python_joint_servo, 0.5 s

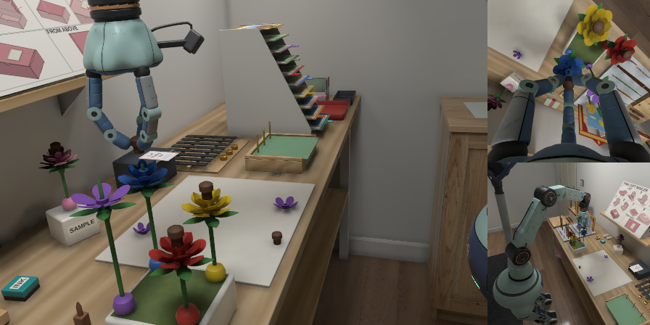R joints -22 28 77 -4 68 -71, 522 205 1071, 1 -1 -100, -7 100 -1, 15, tips 0 -16 147, 13 8 147, -13 8 146. Torso joints 284. Base. Camera 191 677 1236, 34 -87 -36, -94 -33 -7
arm.servo_j([-0.384, 0.492, 1.340, -0.065, 1.188, -1.238])
arm.gripper.move(0.015)
arm.move_thumb(0.000, -0.016, 0.147)
arm.move_index(0.013, 0.008, 0.147)
arm.move_middle(-0.013, 0.008, 0.146)
torso.move(0.284)
base.move(0.000, 0.000, 0.000)

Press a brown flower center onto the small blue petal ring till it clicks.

arm.servo_j([-0.384, 0.496, 1.363, -0.065, 1.160, -1.236])
arm.gripper.move(0.000)
arm.move_thumb(0.000, -0.013, 0.145)
arm.move_index(0.009, 0.005, 0.145)
arm.move_middle(-0.009, 0.005, 0.144)
